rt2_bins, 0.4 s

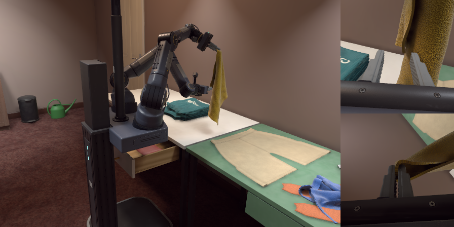R 612 -50 1325, 48 -74 -47, -26 39 -88, 3. L 554 -40 1089, 95 29 -12, 29 -96 0, 40. Base. Camera -563 -1260 1491, 53 78 -33, 83 -56 2

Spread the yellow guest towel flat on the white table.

0 128 128 128 128 128 128 255 130 129 129 127 128 128 169 128 128 128
